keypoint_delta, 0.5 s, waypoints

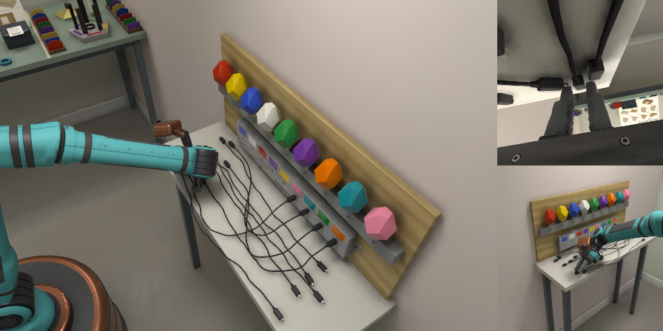R -222 917 901, -42 62 66, -84 0 -54, 16. Camera 1761, 0 72 69, 100 0 0

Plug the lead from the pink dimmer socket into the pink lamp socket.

R500505501485499491512499508
